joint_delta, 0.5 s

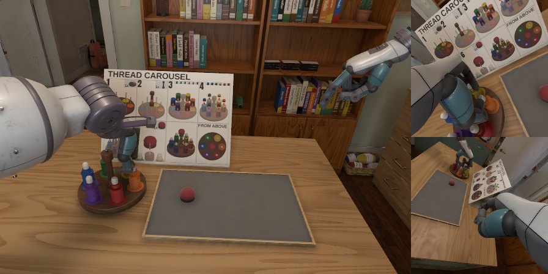R joints 131 53 -74 86 111 -78 -32, 802 -261 251, 0 0 -100, 39 92 0, 0, tips 44 96 117, 40 136 150, 8 50 80. L joints 148 64 -113 109 69 -57 51, 789 328 97, 1 0 -100, -100 3 -1, 11, tips 24 -36 133, 26 -81 135, 9 -54 92. Torso joints 279. Camera 181 204 530, 86 -10 -50, -10 -99 3

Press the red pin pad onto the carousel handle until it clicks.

R499500499500499501500500t500500500i500500500m500499500 L511481502525495478540499t500500500i500500500m500501500 T501
